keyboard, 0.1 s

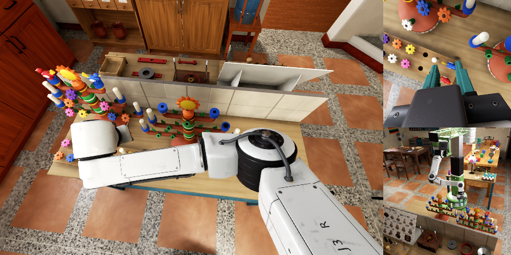R -240 515 219, -16 91 38, 92 0 38, 32. Base. Head 20 63. Camera 720, 0 89 45, 100 0 0

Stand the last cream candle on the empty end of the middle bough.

> a6 f14 s2 q4
